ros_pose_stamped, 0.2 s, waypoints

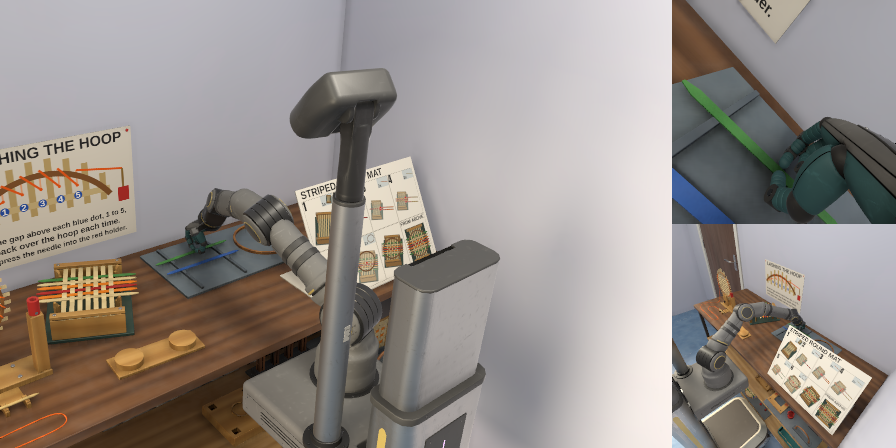R 674 -14 15, 0 0 -100, 100 0 0, 0, tips 15 29 90, 16 47 92, 6 37 58. Base. Camera -763 869 990, 64 -62 -46, -67 -74 8
pose: {position: {x: 0.6740, y: -0.0142, z: 0.0150}, orientation: {x: 0.706, y: 0.708, z: -0.002, w: 0.000}}
gripper: {position: 0.0005}
thumb: {thumb_x: 0.0148, thumb_y: 0.0287, thumb_z: 0.0904}
index: {index_x: 0.0156, index_y: 0.0471, index_z: 0.0916}
middle: {middle_x: 0.0055, middle_y: 0.0365, middle_z: 0.0582}
base: {forward: 0.0000, left: 0.0000, turn_left: 0.000}

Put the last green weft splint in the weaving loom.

pose: {position: {x: 0.6739, y: -0.0147, z: 0.0305}, orientation: {x: 0.709, y: 0.705, z: 0.001, w: 0.002}}
gripper: {position: 0.0006}
thumb: {thumb_x: 0.0157, thumb_y: 0.0337, thumb_z: 0.0883}
index: {index_x: 0.0163, index_y: 0.0430, index_z: 0.0896}
middle: {middle_x: 0.0055, middle_y: 0.0365, middle_z: 0.0551}
base: {forward: 0.0004, left: 0.0006, turn_left: 0.001}
